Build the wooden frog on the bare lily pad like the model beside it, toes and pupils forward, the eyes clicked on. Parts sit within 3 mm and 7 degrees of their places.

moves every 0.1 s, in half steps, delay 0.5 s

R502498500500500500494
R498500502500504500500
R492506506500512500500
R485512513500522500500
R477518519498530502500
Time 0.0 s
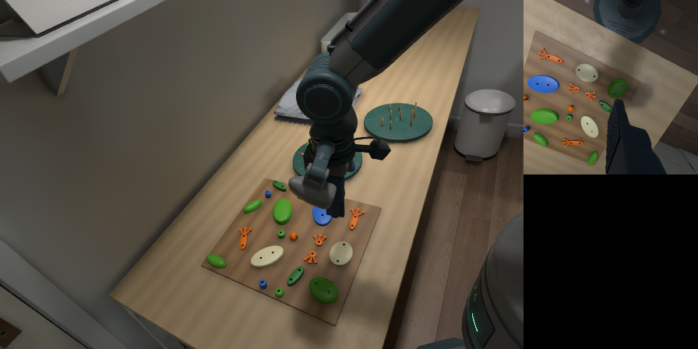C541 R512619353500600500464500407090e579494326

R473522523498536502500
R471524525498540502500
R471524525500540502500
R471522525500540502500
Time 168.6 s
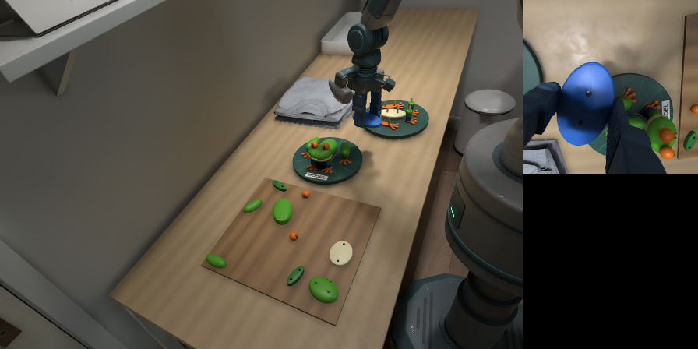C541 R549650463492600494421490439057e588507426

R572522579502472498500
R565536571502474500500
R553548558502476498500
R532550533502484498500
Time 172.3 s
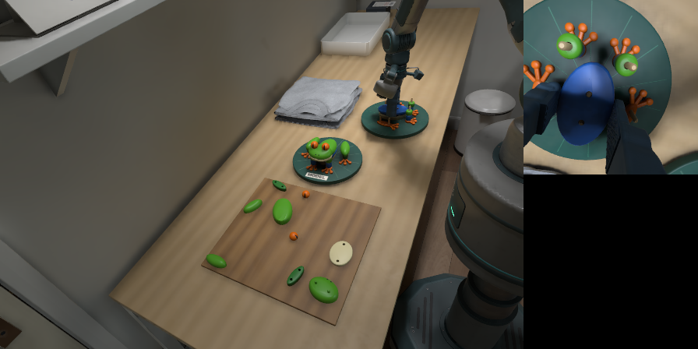C541 R583673502496600493457492410057e601528459

R502500496500500500510
R502500496500500500505
hold
hold
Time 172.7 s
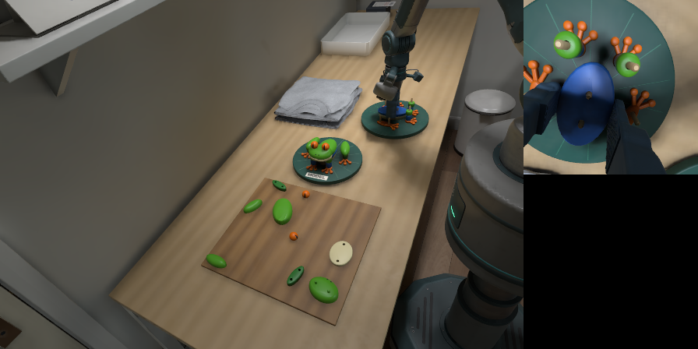C541 R583675502496600493457492410057e600529460

hold
hold
hold
hold
R500494496
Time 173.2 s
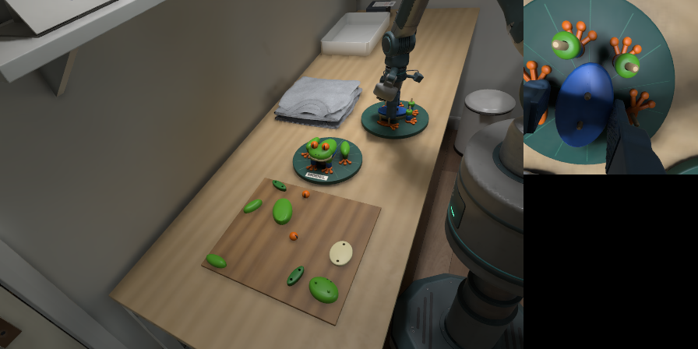C541 R583675501496600493457492410065e600529460

R500490496
R500474496
R500454496
R492428490500506500500
R479414481500512500500
R454424462500518500500
R431446445498522500500
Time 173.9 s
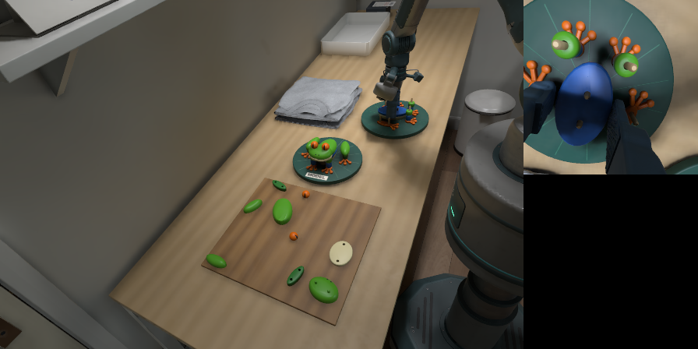C541 R583674501496600493457492410062e600529459

R419464434498526500500
R415472430500526500500
R415478428500526500500
R415482428498526502500
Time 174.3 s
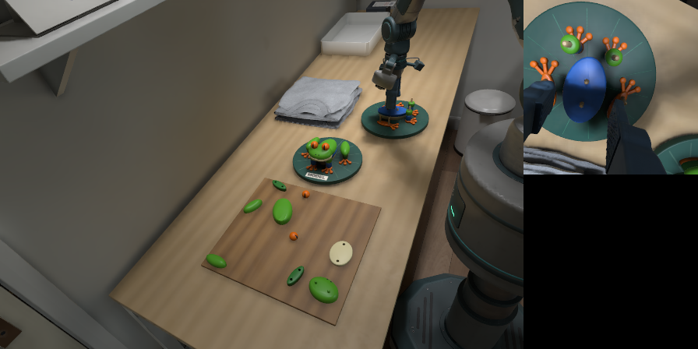C541 R581662500496600493454492412062e601520452

R413486430498526502500
R413488430498526502500
R413492428500526502500
R413496428500526502500
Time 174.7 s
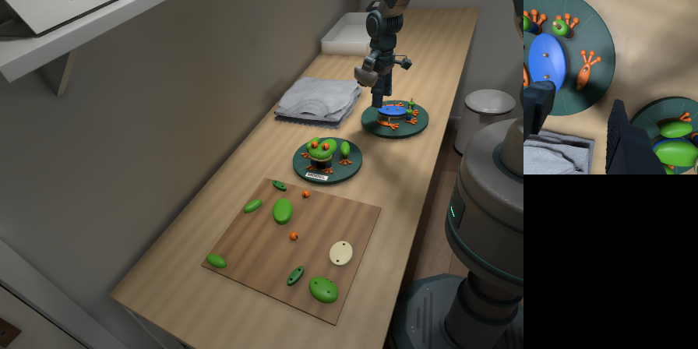C541 R567654489495600494441492420062e594513440

R413498428500526502500
R413498428498524502500
R413498428498524502500
R413498428500526502500
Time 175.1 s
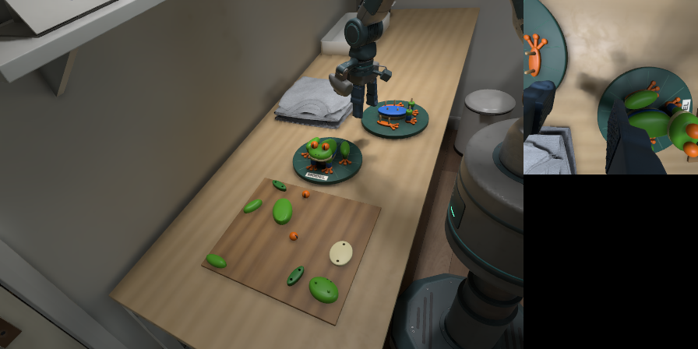C541 R549650475494600495427492432062e586510431

R413498428500526502500
R413498428498526502500
R413498430498526502500
R413500430500526502500
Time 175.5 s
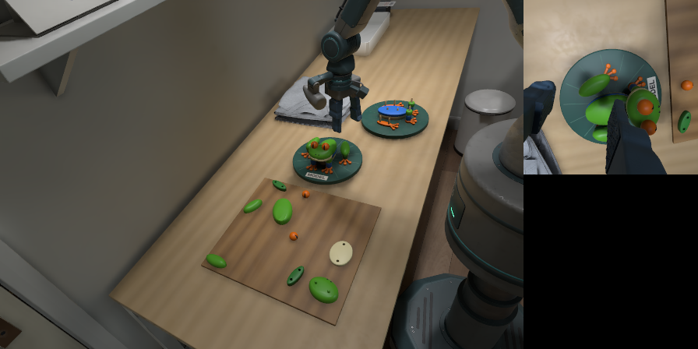C541 R531650460493600496415492447062e577511423

R415510430500526502500
R417524432500526502500
R421540436500526502500
R425552439500526502500
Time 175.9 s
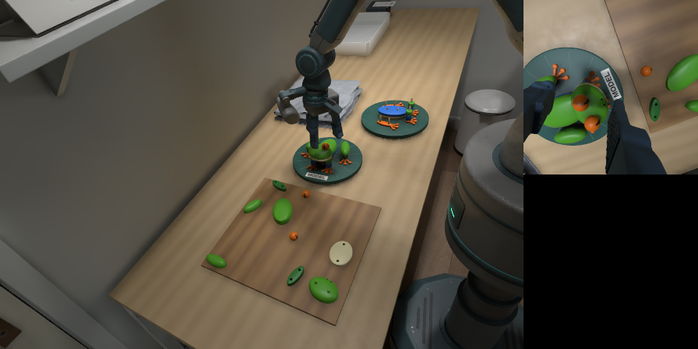C541 R512650445492600497407492464062e567513415

R431558445498524502500
R440558453498522502500
R458548466500518502500
R475534479500512502500
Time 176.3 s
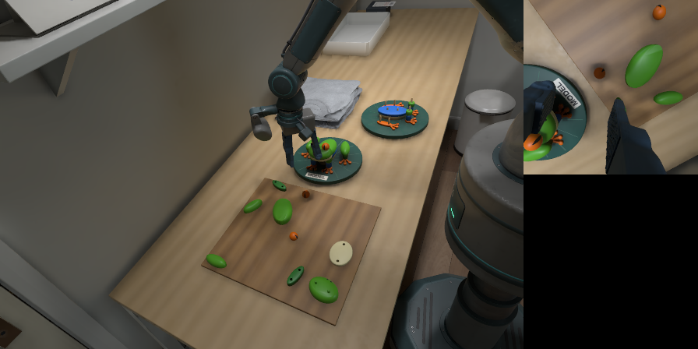C541 R491652429491600499402491485062e557518407

R490516490
R498506496500502502500
hold
hold
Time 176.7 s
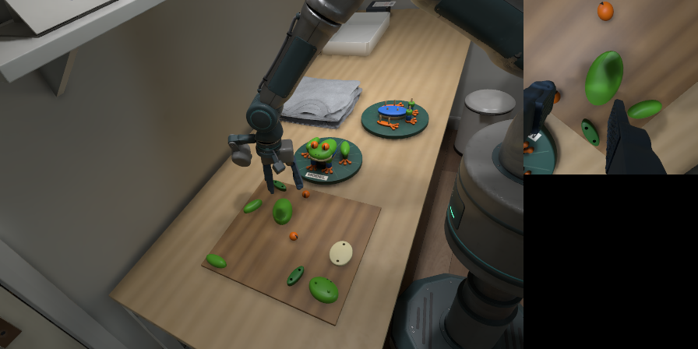C541 R476664417492600500400492502062e545530402

R502498502
hold
hold
hold
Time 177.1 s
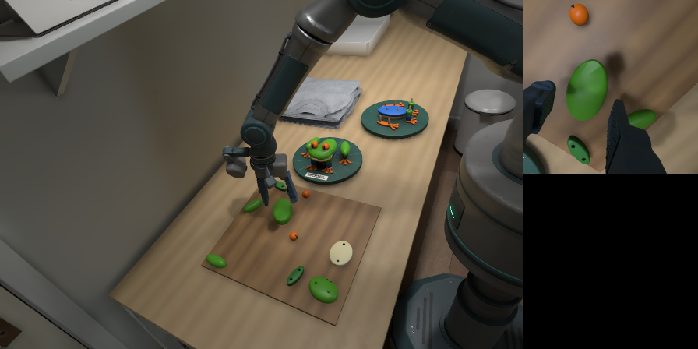C541 R472669414491600501401491508062e541535400

R504496502
R504496504
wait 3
R504510500500500500503
R504522500
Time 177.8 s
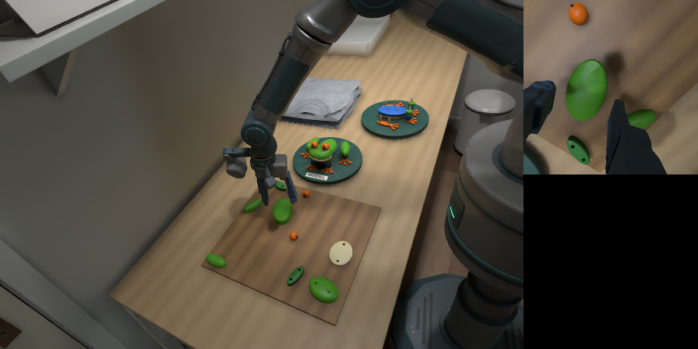C541 R473669414491600501401491508062e541535400

R502536500
R502540498
R502534498
R504526500
R502518502
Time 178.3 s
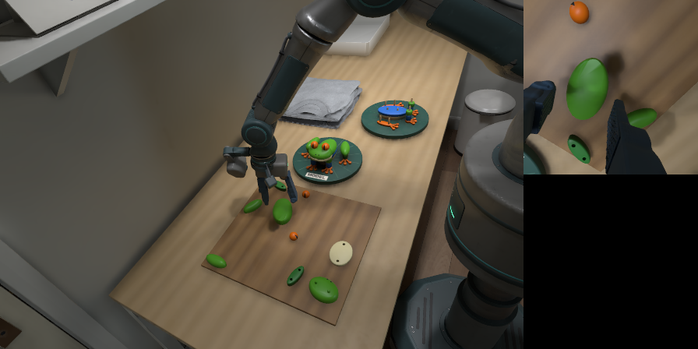C541 R473670414491600501401491508062e541535401

R502516500
hold
R502500500
hold
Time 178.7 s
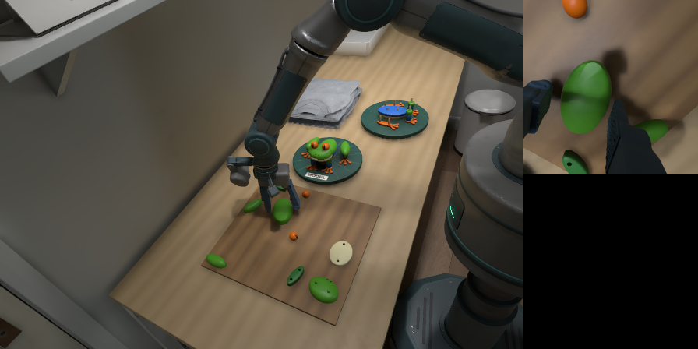C541 R473678414491600501401491508065e537540401

hold
R502498500500502500488
hold
hold
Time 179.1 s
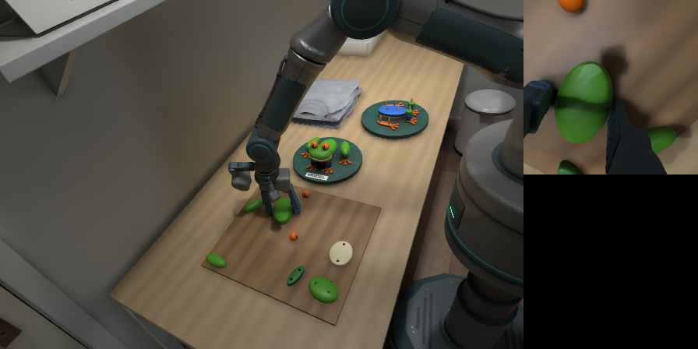C541 R473682414491600501401491508065e536543401

hold
hold
R502498500500500502495
hold
hold
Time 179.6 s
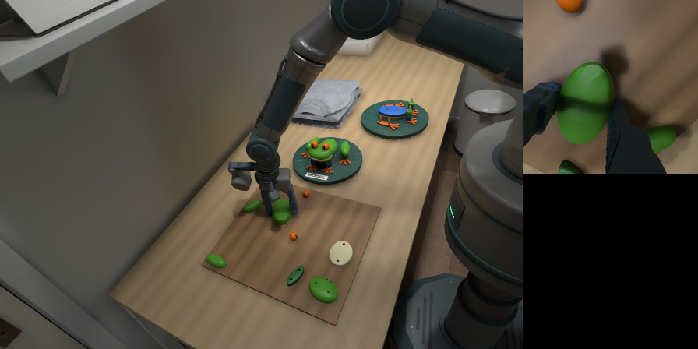C541 R473682414491600501401491509057e536543401

R504476502
R506454504500498500500
R519426515500490500500
R535412526500480500500
R552408540500476500500
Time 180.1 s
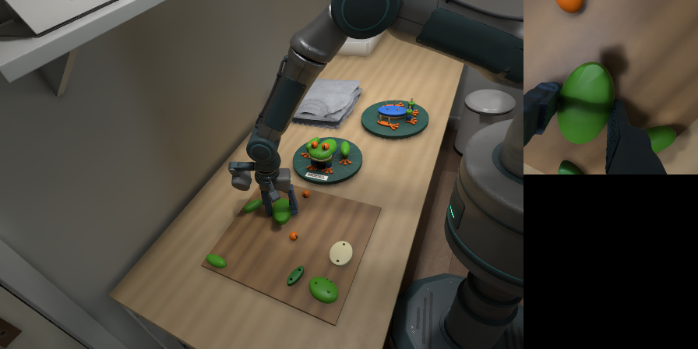C541 R473682414491600501401491509057e536543401

R564416549500476498500
R573428557500474498500
R577436560498474498500
R583454564498474498500
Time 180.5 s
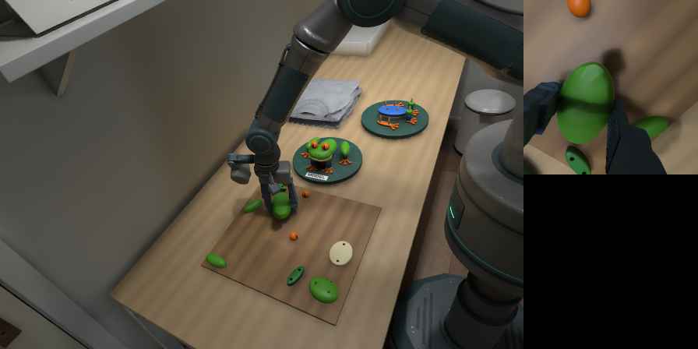C541 R474674415490600501401490506057e540537402

R587470568500474498500
R589486570502474498500
R591492572502476498500
R593498572500476498500
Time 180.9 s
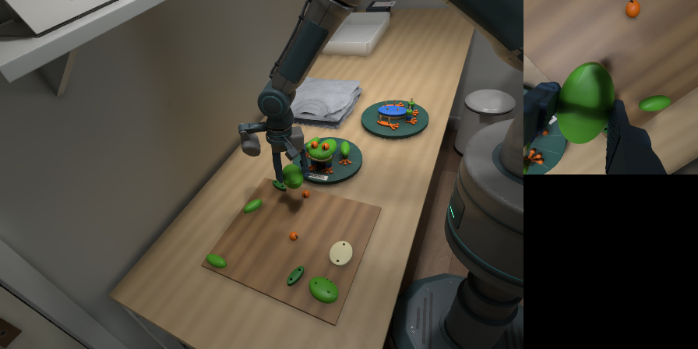C541 R487657425490599500401490488057e553522406

R593498572500474498500
R593498570500474498500
R591498570502474500500
R591498570502474500500
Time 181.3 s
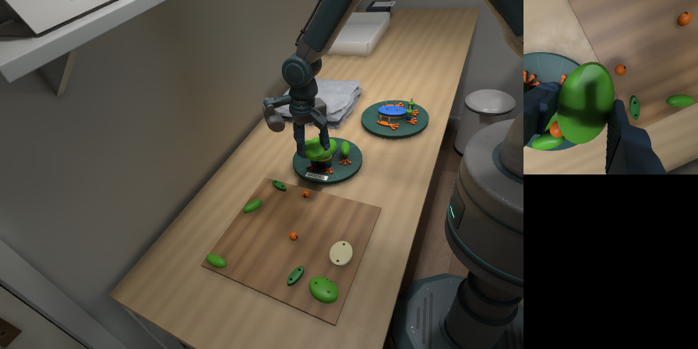C541 R504650439490600497405490469057e565514413

R591498570502474498500
R591500570500474498500
R591502570500476498500
R591504570502476498500
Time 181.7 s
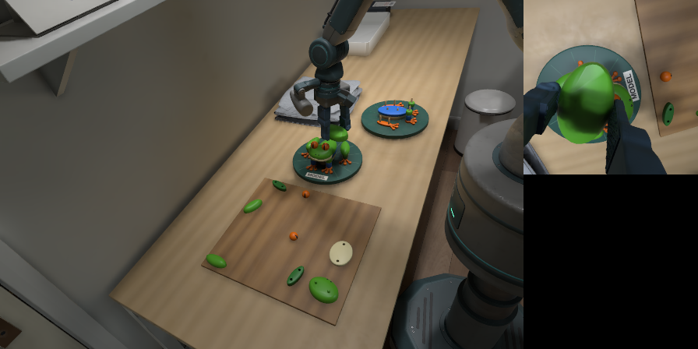C541 R523650454492600495413490452057e575511421

R591506570502474498500
R591510568502474498500
R591514570502474498500
R591518568502474498500
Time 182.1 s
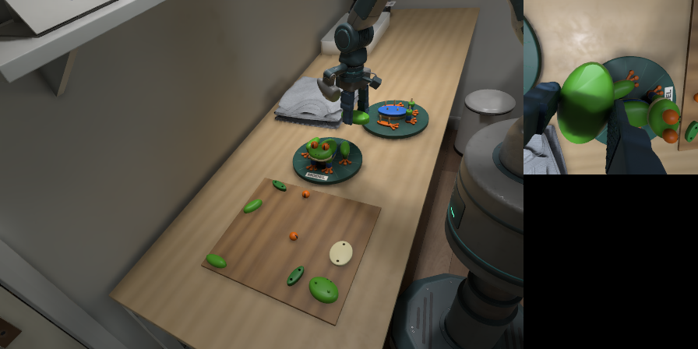C541 R542650469492600494423490437057e584510430

R587524566502474500500
R577542558502476500500
R560556547502478498500
R535556526502486498500
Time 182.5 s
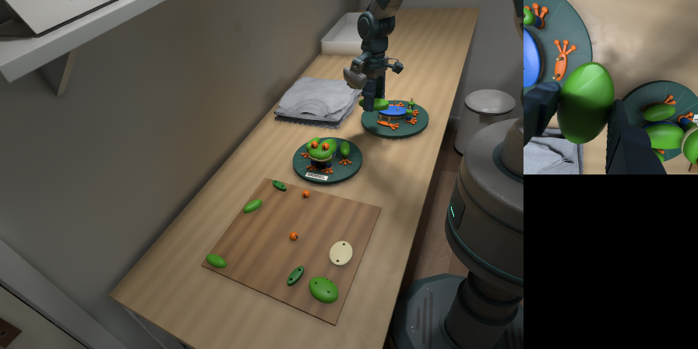C541 R561652484494600493436490424057e593512439

R512544507
R502524498
R500510496
hold
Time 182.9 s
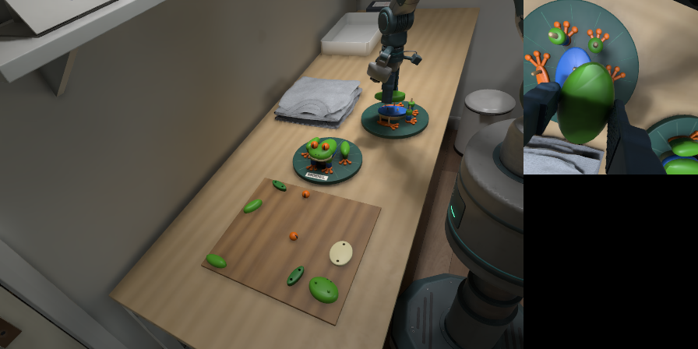C541 R579658498494600492451490413057e601518449

hold
hold
hold
hold
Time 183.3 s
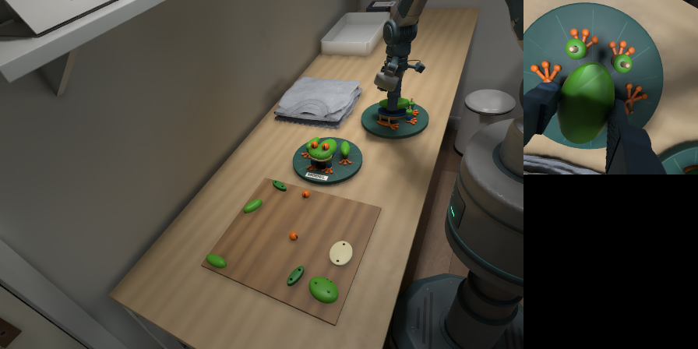C541 R584667502496600492456491410057e602525456

R500498496
R498496494
hold
R500496498
hold
R502498498
R502502498
